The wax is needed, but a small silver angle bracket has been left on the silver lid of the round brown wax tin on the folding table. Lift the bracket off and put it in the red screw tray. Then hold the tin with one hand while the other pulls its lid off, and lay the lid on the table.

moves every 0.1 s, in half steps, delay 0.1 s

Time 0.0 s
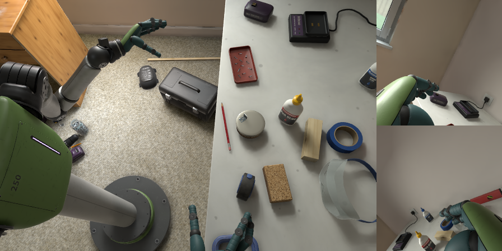C564 R505642265519525595598490483096t515488623i521606624m504606625r487607622l472604602e419683178 L461665415595531493483532407096t515512623i521394624m504394625r487393622l472396602e346711374

hold
Lm500502500
Li498500500m500519499r500511501l500502501
Li496500500m500544485r500542494l502524507
Li495500500m502555462r502564467l506554496
Lm502542456r503552448l507562468
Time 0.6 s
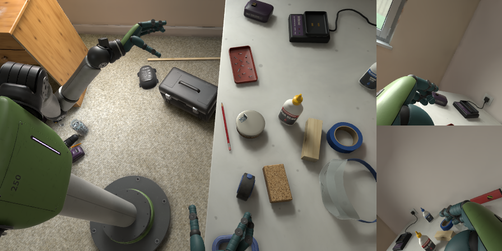C564 R505642265519525595598490483096t515488623i521606624m504606625r487607622l472604602e419683178 L461665415595531493483532407086t515512623i518395624m504427618r487421620l473410608e346711375

Li498500500m502519468r502525456l504538454
Ll502512462
Lm500501494r500500495l500500484
Li500501500m500500495r500499495l501500494
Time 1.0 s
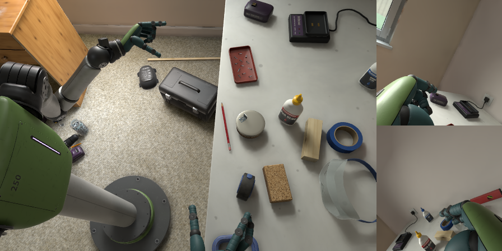C564 R505642265519525595598490483096t515488623i521606624m504606625r487607622l472604602e419683178 L461665414595531493483532407071t515512623i516395624m506457578r490461571l478461563e346711374

L509504495500504503500t500494501i499506501
L522510489500508506500t500489501i499511501
L540516481501514507500t500488501i500515501
L554520474501520510500t500487500i500514500
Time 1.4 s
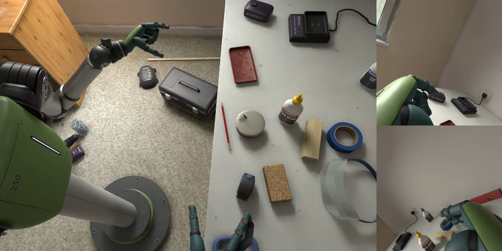C564 R505642265519525595598490483096t515488623i521606624m504606625r487607622l472604602e419683178 L464666413594533489478531408059t515504624i515404625m506457574r490460567l479461559e347711377

L566526469499526514500t500487500i500513500
L576530463499530517500t500487500i500512500
L584532459500532518500t500487500i500513500e552468584
L588534458501532520500t500488500i500505500e561462585
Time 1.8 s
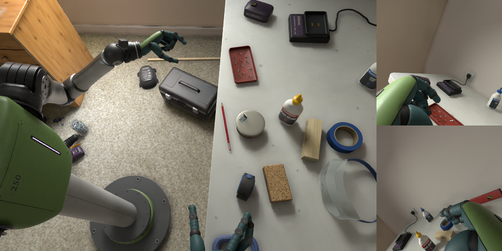C564 R505642265519525595598490483096t515488623i521606624m504606625r487607622l472604602e419683178 L479673405586543471457528414035t515489624i515421625m506457574r490460567l479461559e354708389

L589536456501532520500i500505500e570458583
L591536455500534518500t500497499i500506499r500500499
L591534455500534518500t501485497i502520496m500500498r500500497l500499498
L592534457500534518500t500501500i500501500m500500501r500500499l500500501
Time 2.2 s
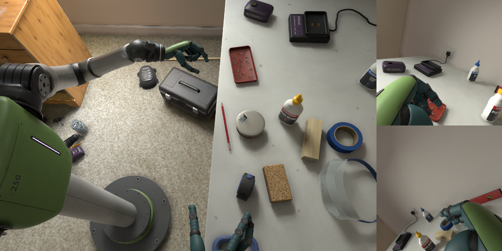C564 R505642265519525595598490483096t515488623i521606624m504606625r487607622l472604602e419683178 L498681394569554452434520428021t515479624i515429625m506457574r490460566l479461559e369699406

L589534456500532518500t501488498i501510498m500500499r500500499l500500499
L586534459500532518500t499506501i499490502m500500501r500500501l500500501
L582530460500530516500
L575528464499526514500
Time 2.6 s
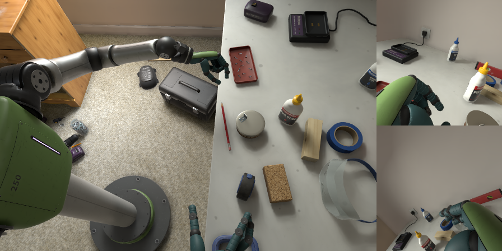C564 R505642265519525595598490483096t515488623i521606624m504606625r487607622l472604602e419683178 L516689384547563438416510446013t515473623i516433624m506457573r490460565l479461559e390689416

L565524468501522513500t500504501m500500501
L556520470501520510500
L544514475499516508500
L534512481501512507500
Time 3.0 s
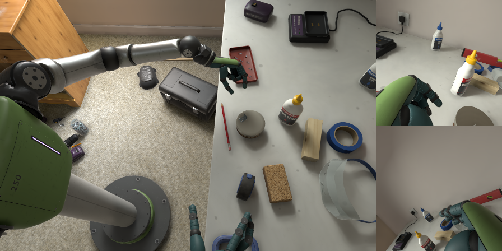C564 R505642265519525595598490483096t515488623i521606624m504606625r487607622l472604602e419683178 L529694378531566432408502461022t515479624i515428625m506457574r490460566l478461559e408685412

L522506489501508504500
hold
hold
hold
